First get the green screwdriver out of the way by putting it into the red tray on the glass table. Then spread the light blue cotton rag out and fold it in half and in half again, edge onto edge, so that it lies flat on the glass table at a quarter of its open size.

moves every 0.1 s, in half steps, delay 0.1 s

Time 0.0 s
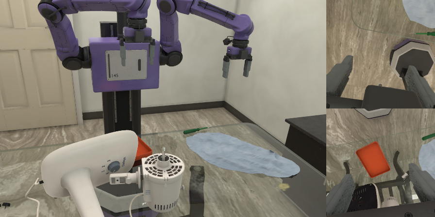C524 R477562487500600500595500530094e397515509 L582583532500600500405500470094e505508558

hold
R491500498500502500500 L493504496500506500500
R478500493500506500500 L481510488500516500492
R457500486500512500500 L461522477500532500500
R437500479500518500500 L441532463500550500494e476494518
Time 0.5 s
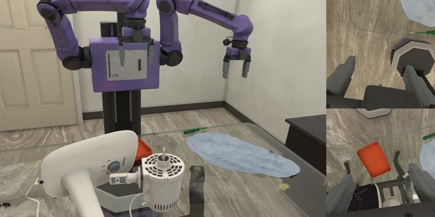C524 R475563486500600500596500527094e394515509 L580585530500600500403500477086e504508558

R419500473500524500500 L424542453500564500500e475492525
R406500470500528500500 L415548447500572500494e476490529
R399498467500530500500 L410550444500578500500e485488531
R395500466500532500500 L410552444500580500494e499486535
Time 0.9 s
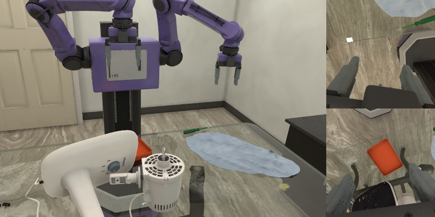C524 R461563482500600500599500514094e382516510 L568592522500600500401500514074e500507562

R392500465500532500500 L407552443500580500500e508486531
R392500465500532502500 L407552443498580500494e521486528
R395500466500532502500e421522513 L409552442498580500500e522490515
R395500466500530502500e424532509 L412552444498580500494e519496503
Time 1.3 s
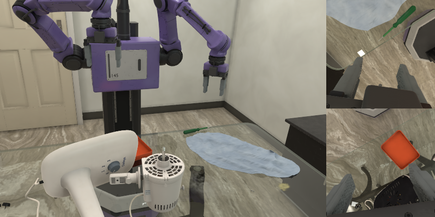C524 R442563476500600500600500494094e369518513 L551602513501600500420500560056e502505566

R402500469500528502500e430532509 L419554448499580502500e518502489
R410500471500526502500e438532507 L427558454500578502500e520506481
R428500477500522502500e451530504 L439570462500564500500e521512468
R448500482500516500500e465526500 L449586467498540500500e515520453
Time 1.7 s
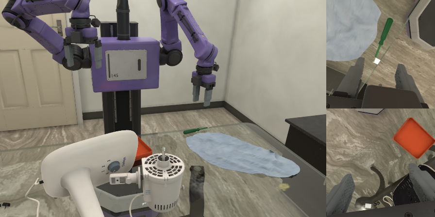C524 R429563472500600500598500481094e358523514 L541610506500600501447500584056e505505563

R466500488500510500500e477518499 L463600476
R482500492e489510499 L476608487
L488602495
L496586499500500500500
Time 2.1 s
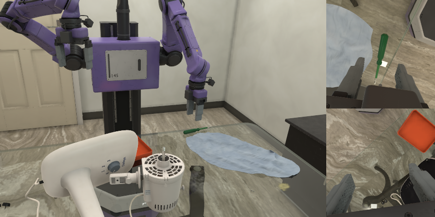C524 R425563471501600500597500477094e355526514 L536626503500600500454500589056e507510554

L500558500
L500532502
hold
hold
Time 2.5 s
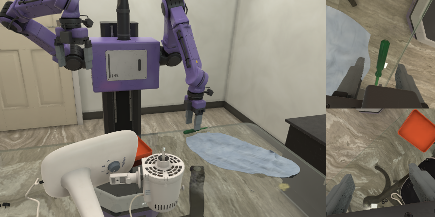C524 R425563471500600500597500477094e355526514 L536634503500600500454500589056e510513549

hold
L500500500500500500492
L500502500
L500508498500500500489
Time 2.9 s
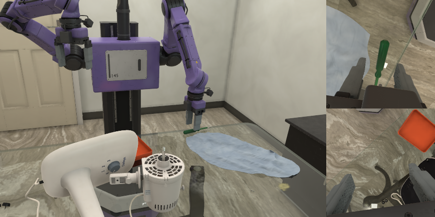C524 R425563471500600500597500477094e355526514 L536634503500600500454500589048e510513549

L498512499
L498514500500500500491
L498514500
L498514500
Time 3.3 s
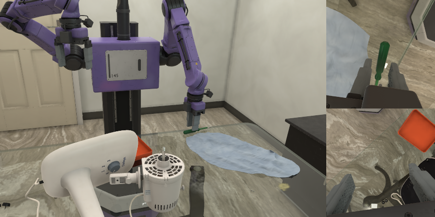C524 R425563471500600500597500477094e355526514 L535636503500600500454500589031e510514548

L498514500
L500514500
L500516500
L500516500
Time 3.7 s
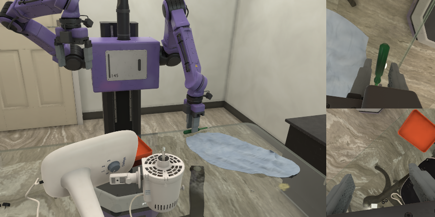C524 R425563471500600500597500477094e355526514 L535638503500600500454500589031e511515546

L500516500
L500514500
L500514500
L500514500
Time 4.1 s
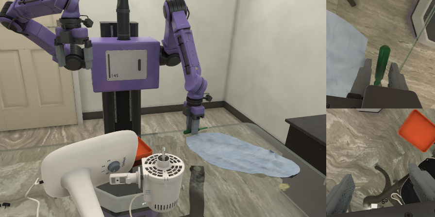C524 R425563471500600500597500477094e355526514 L535640503500600500454500589031e512516545

L500516500
L500500500
hold
hold
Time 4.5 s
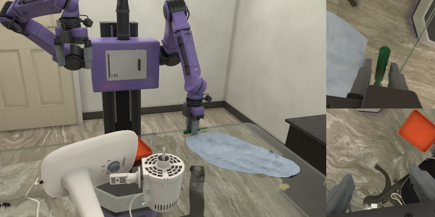C524 R425563471500600500597500477094e355526514 L535641503500600500454500589031e512516544

hold
hold
hold
L500498500500500500494
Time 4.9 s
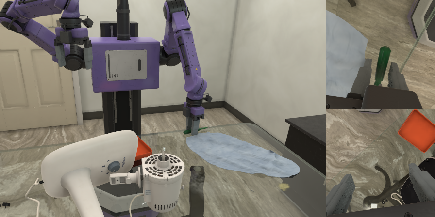C524 R425563471500600500597500477094e355526514 L535641503500600500454500589031e512516544

L502496500500500500468
hold
hold
hold
hold
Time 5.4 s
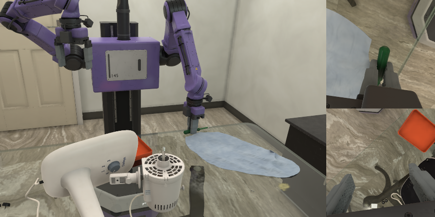C524 R425563471500600500597500477094e355526514 L536640503500600500454500589014e512516545

hold
Le516498504
Le540494511
Le564492517
Le578494522
Le584498524
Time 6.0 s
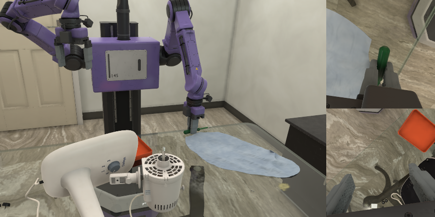C524 R425563471500600500597500477094e355526514 L536640503500600500454500589014e520515547

Le587504526
Le587508528
Le590514529
Le592520531
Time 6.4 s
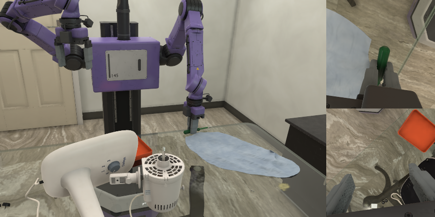C524 R425563471500600500597500477094e355526514 L535640503500600500454500589014e534516551

Le595528532
Le599538535
Le602548538
L500500498e605562540
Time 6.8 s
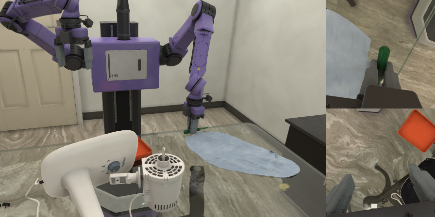C524 R425563471500600500597500477094e355526514 L535640503500600500454500589014e549521556

Le605574542
Le601586543
Le595596542
Le587604542
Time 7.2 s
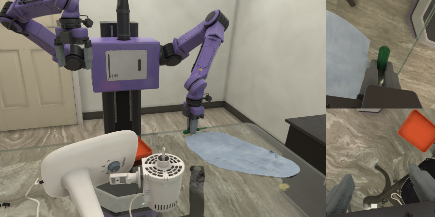C524 R425563471500600500597500477094e355526514 L535640503500600500454500589014e566534562

Le576608539
L504488499e559590539
L504466501e535552533
L500440498500492500500e513508526
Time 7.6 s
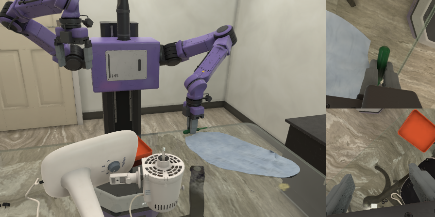C524 R425563471500600500597500477094e355526514 L535639503500600500454500589014e576549567

L489412490500478500500e494472516
L467410475500462500500e474450488
L437432452500450500500e452442446
L411462431500442500500e432444410
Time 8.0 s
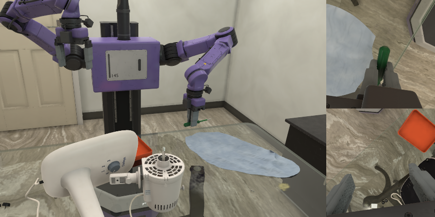C524 R425563471500600500597500477094e355526514 L533627501500600500443500582014e573543567

L393484419500442500500e415452391
L386494413500442502500e407464389
L383498412499442502500e399474393
L383500412499442502500e394484398
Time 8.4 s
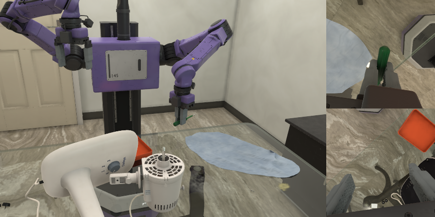C524 R425563471500600500597500477094e355526514 L515624487501600501418500557014e559536550

L383500412498442500500e390492406
L383502412498442500500e386500413
L381502412498442500500e381510420
L381502412498444500500e379520427
